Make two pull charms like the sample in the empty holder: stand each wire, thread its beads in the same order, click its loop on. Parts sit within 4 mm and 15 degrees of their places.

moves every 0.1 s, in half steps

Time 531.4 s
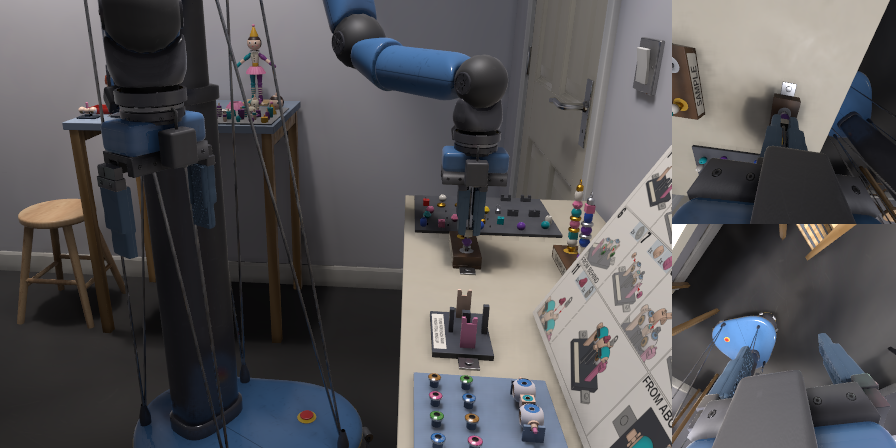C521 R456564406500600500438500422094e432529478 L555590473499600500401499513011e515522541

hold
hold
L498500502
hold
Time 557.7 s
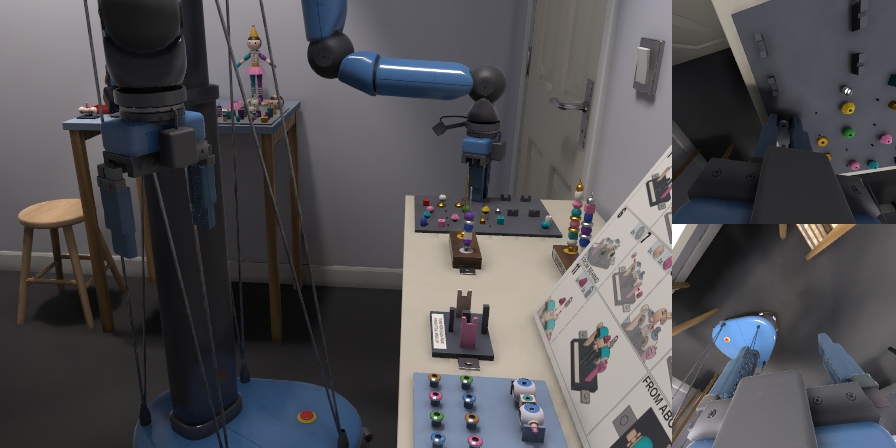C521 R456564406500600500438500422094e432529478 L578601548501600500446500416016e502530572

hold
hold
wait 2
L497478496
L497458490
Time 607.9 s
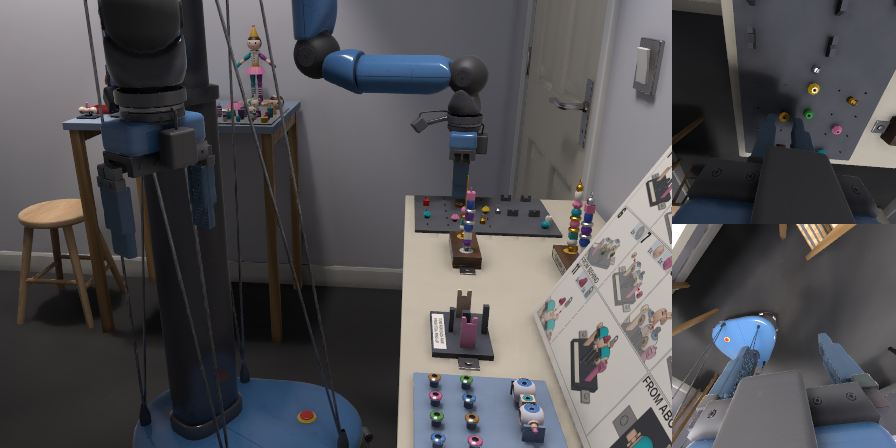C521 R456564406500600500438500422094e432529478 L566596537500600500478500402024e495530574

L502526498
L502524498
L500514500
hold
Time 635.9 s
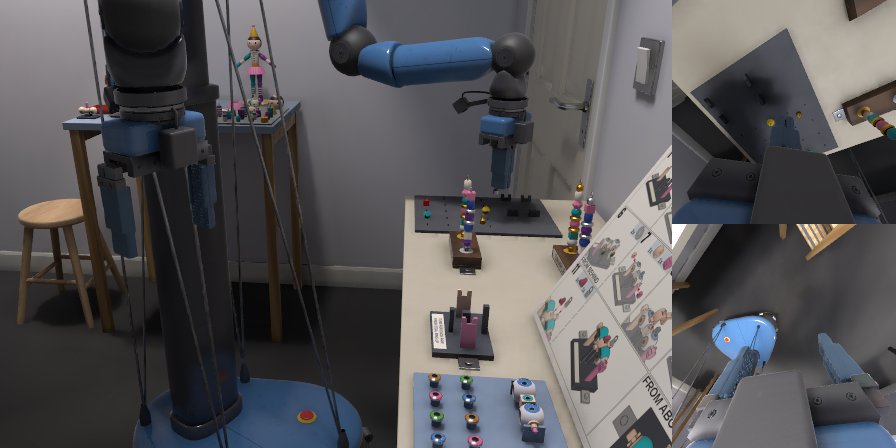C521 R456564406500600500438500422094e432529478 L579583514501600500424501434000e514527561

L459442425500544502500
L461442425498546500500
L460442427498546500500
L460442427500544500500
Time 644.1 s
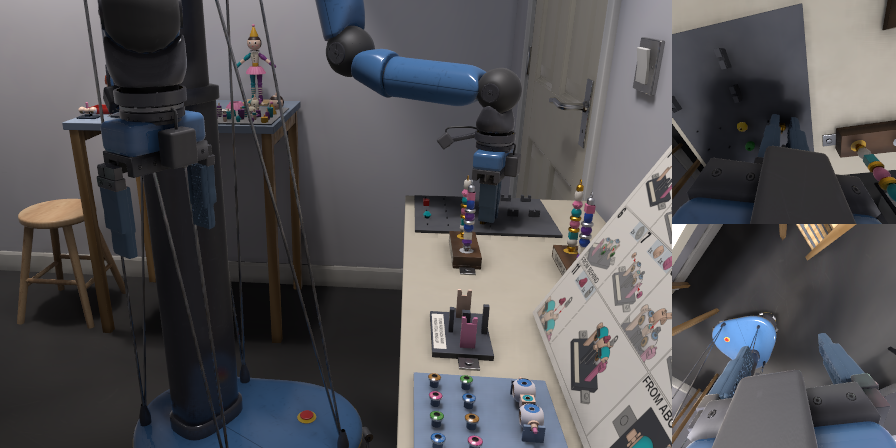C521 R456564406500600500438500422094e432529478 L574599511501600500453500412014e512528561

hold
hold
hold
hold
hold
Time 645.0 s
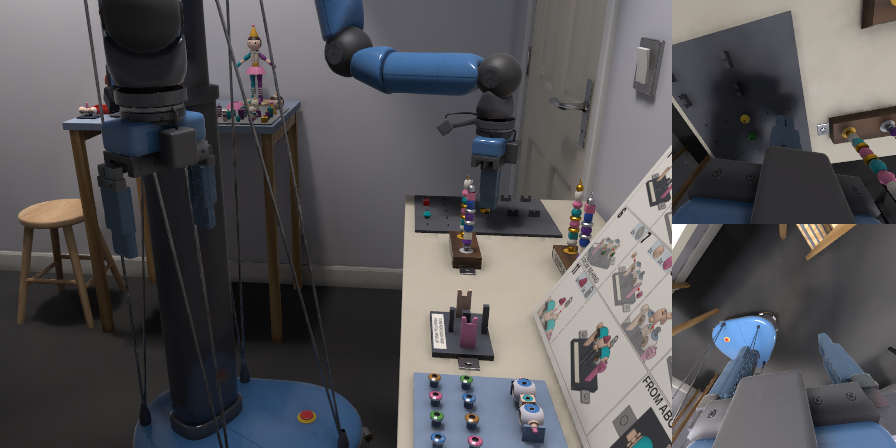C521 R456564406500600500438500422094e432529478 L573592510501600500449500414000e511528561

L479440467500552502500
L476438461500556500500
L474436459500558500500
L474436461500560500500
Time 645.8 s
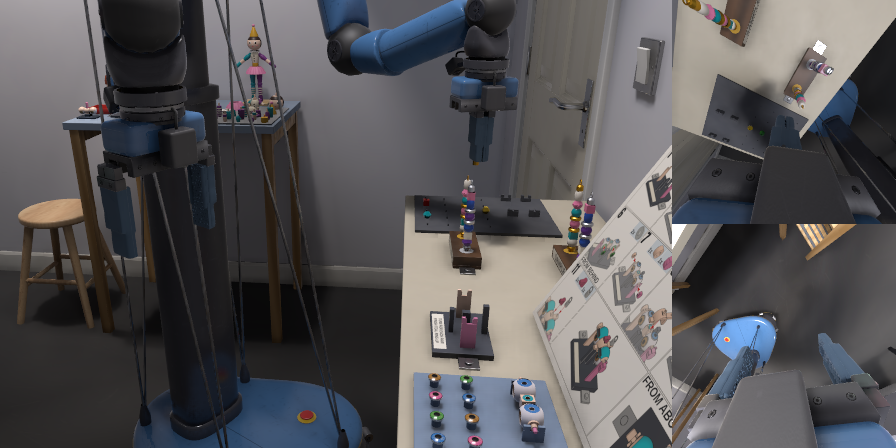C521 R456564406500600500438500422094e432529478 L562565492500600500401500487000e513526553

L472486457500544502500
L477496467500532502500
L487500482498518500500
L497500494
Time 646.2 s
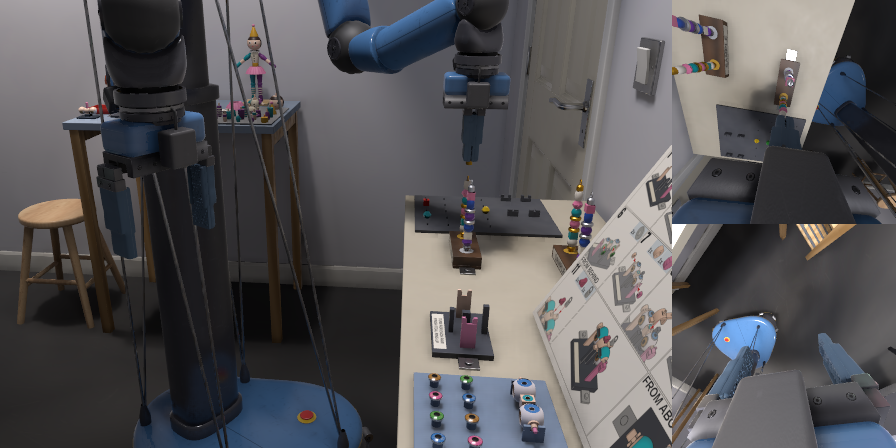C521 R456564406500600500438500422094e432529478 L557563485500600500401500513000e513525549

hold
hold
hold
hold
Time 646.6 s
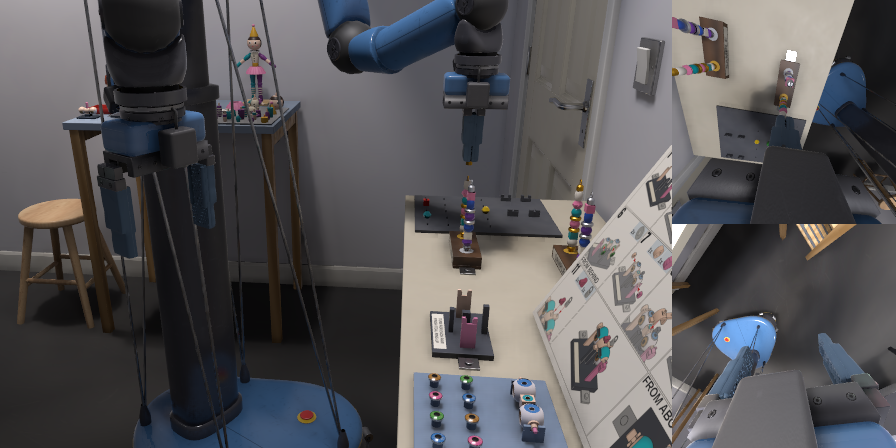C521 R456564406500600500438500422094e432529478 L557563485500600499401500513000e513525549

L500502500
L500506500
L500510502502500500500
L500512502
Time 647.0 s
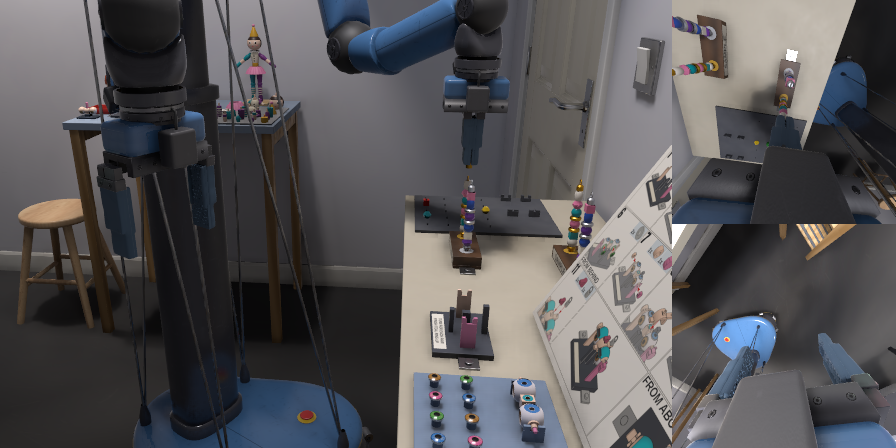C521 R456564406500600500438500422094e432529478 L557565485500600500401500513000e513525549

L500510500
L500510500
L500510500
L500512500
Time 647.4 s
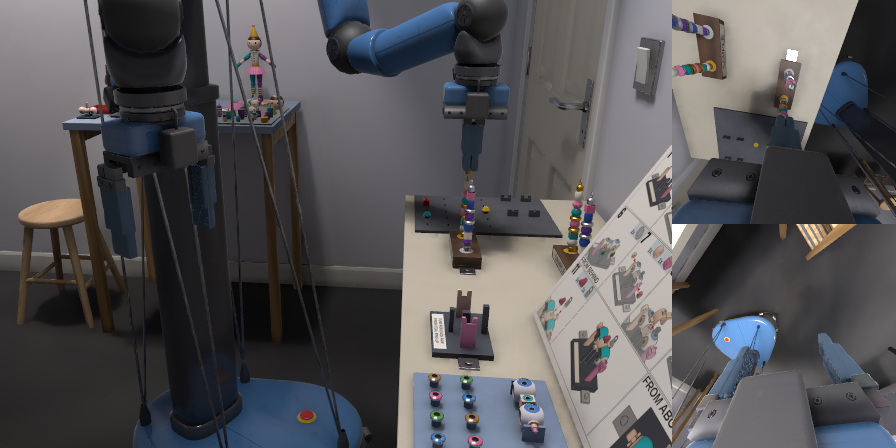C521 R456564406500600500438500422094e432529478 L557568485500600500401500513000e512525549

L500512500
L500510500
L500510500
L500510500
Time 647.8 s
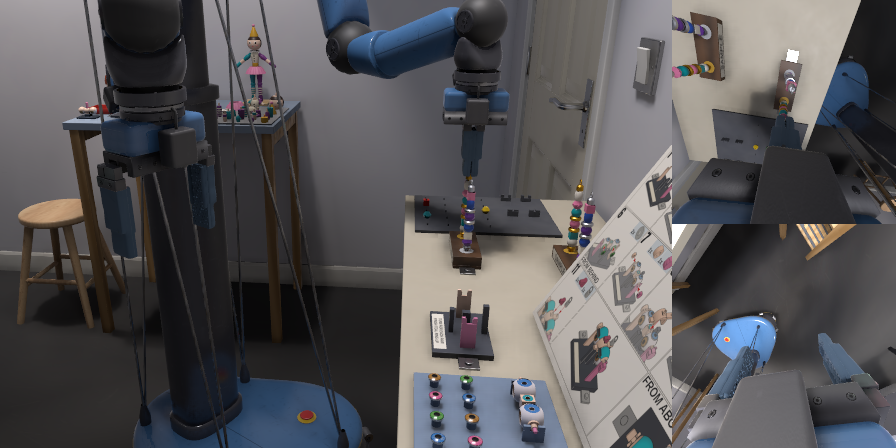C521 R456564406500600500438500422094e432529478 L557569485500600500401500513000e512525549

L498514502
L498518502
L500518502
hold
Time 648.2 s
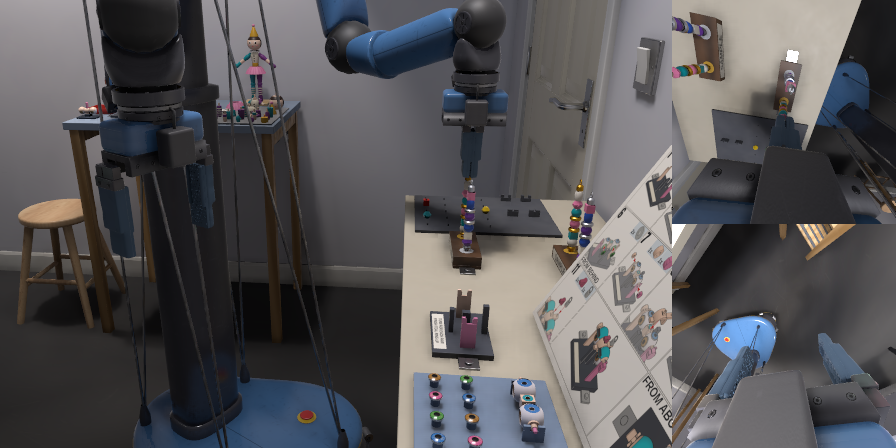C521 R456564406500600500438500422094e432529478 L557570485501600500401501513000e512525549

hold
L500510502
L500504502
L500496502
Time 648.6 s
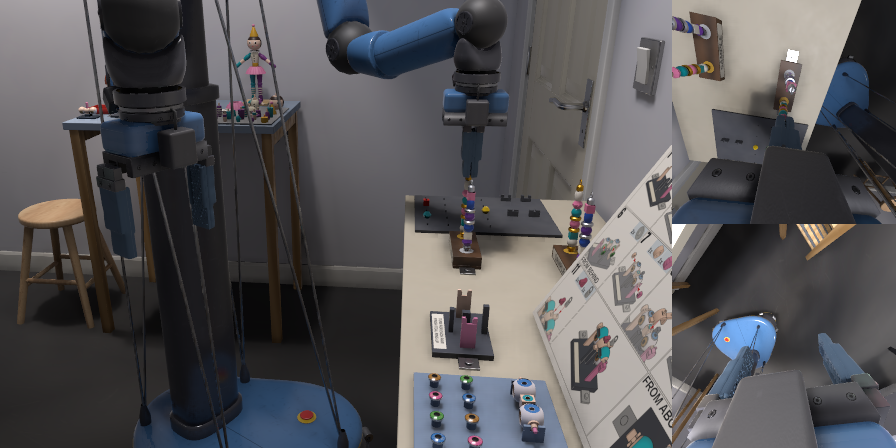C521 R456564406500600500438500422094e432529478 L557570485500600500401500513000e512525549

L498492502
L498492502
hold
hold
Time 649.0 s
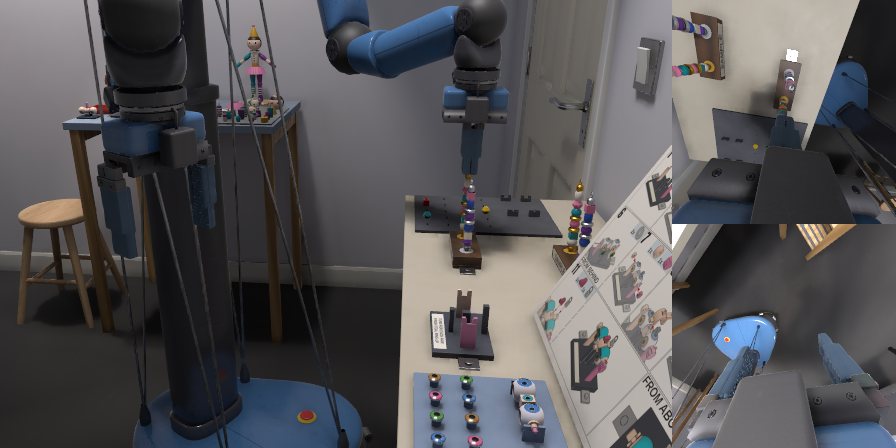C521 R456564406500600500438500422094e432529478 L557569485500600500401500513000e512525550

L500498500
hold
L500502500
L500506500
hold
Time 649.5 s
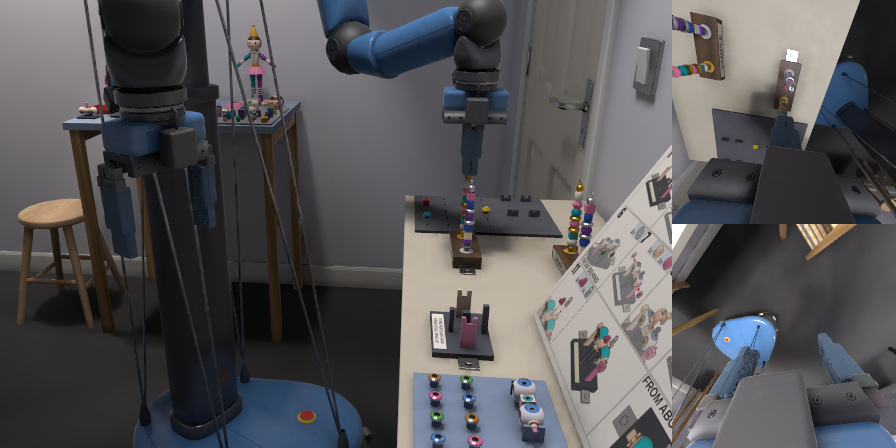C521 R456564406500600500438500422094e432529478 L557569485500600500401500513000e512525550

L500500500500500500514
hold
hold
hold
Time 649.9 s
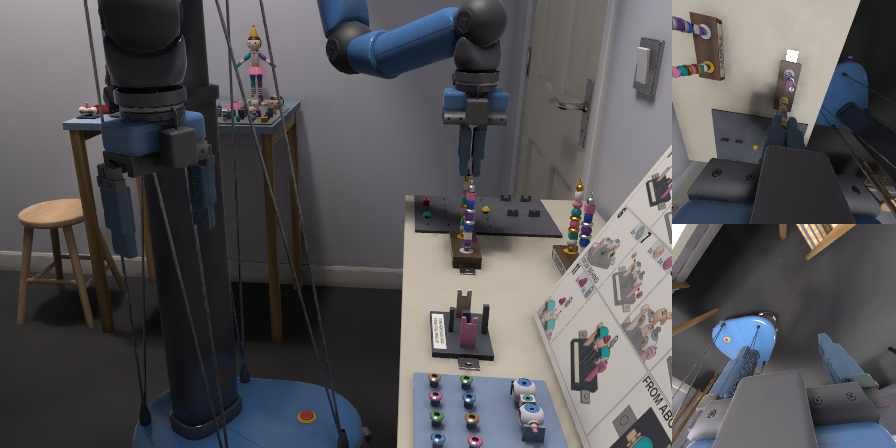C521 R456564406500600500438500422094e432529478 L557569485500600500401500513014e512525550

hold
hold
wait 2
L500482502
L501464506
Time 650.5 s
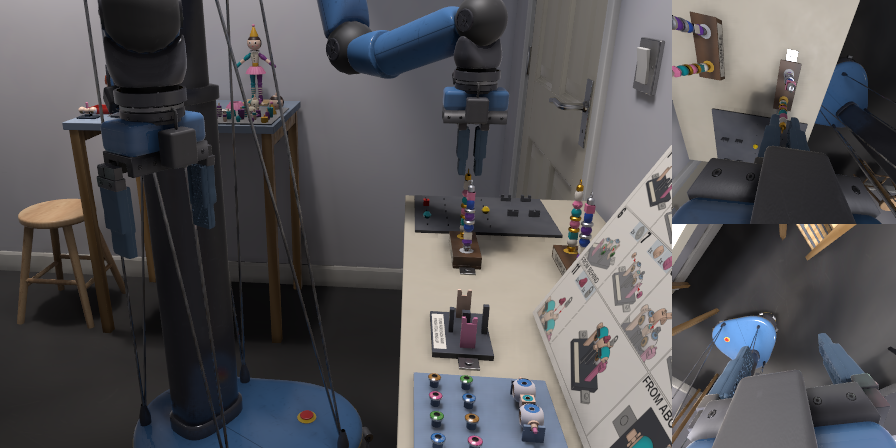C521 R456564406500600500438500422094e432529478 L557568485500600500401500513014e512525549

L503468522
L504482544500500500540
L508494572500500500540
L510502589500500500540
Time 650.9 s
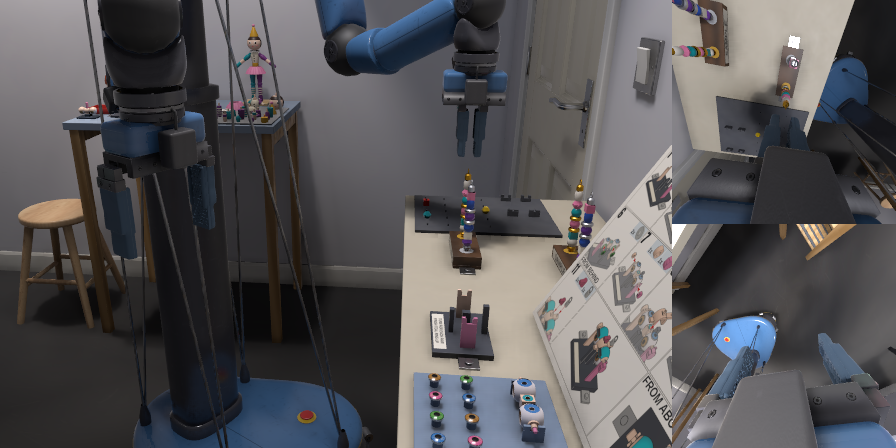C521 R456564405500600500438500422094e432529478 L558563494500600500401500513014e510527555

L512506597500500500540
L511504593500500500540
L508504576502500500540
L505502552502500500540
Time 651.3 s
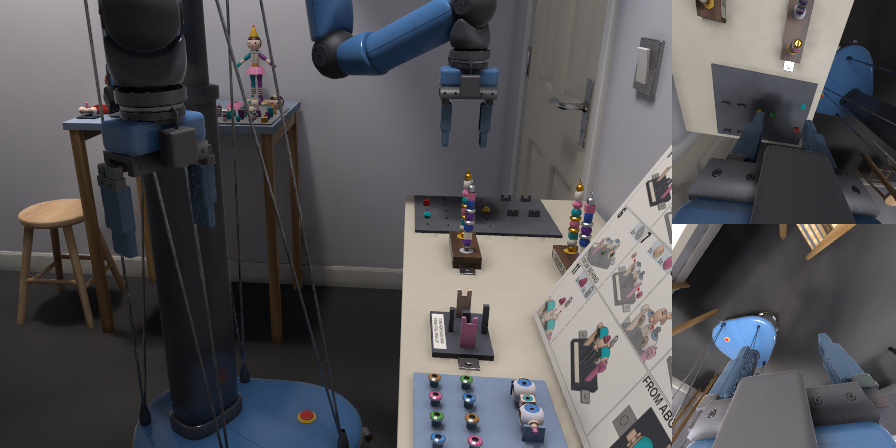C521 R456564406500600500438500421094e432529478 L560564513500600499401500513054e504529566

L504502526502500500533
hold
L500500500
hold
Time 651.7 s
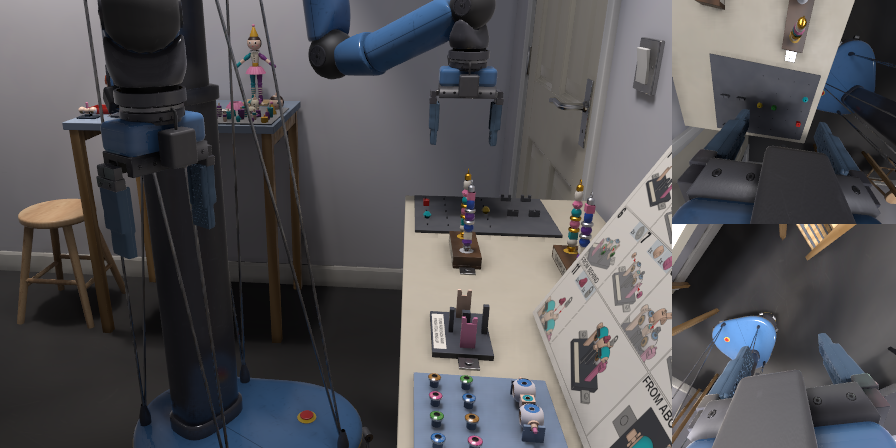C521 R456564406500600500438500422094e432529478 L561565517500600500401500513094e503529567

hold
hold
hold
hold
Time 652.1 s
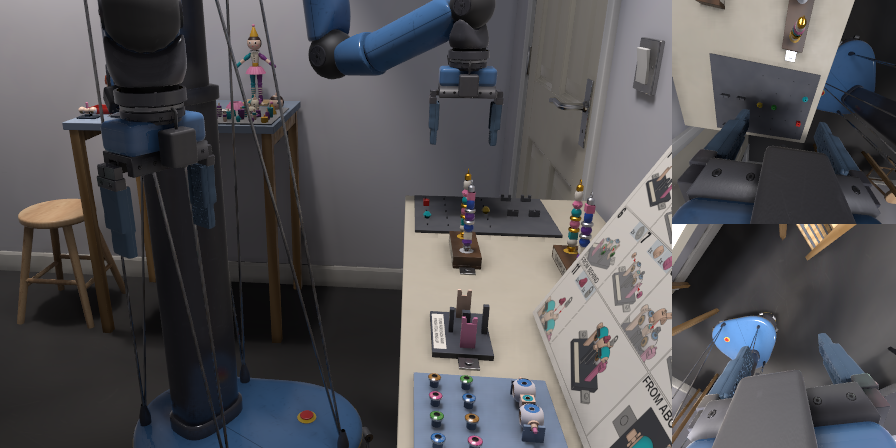C521 R456564406500600500438500422094e432529478 L561564517500600500401500513094e503529567

hold
hold
hold
hold
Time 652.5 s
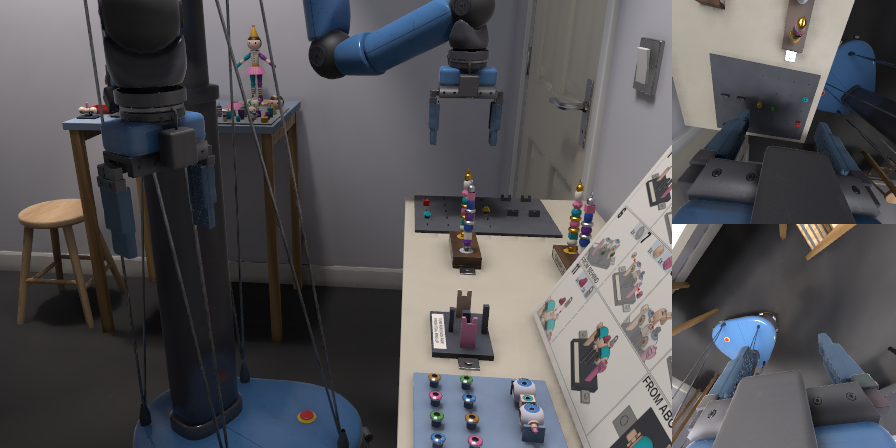C521 R456564406500600500438500422094e432529478 L561564517500600500401500513094e503529567

done
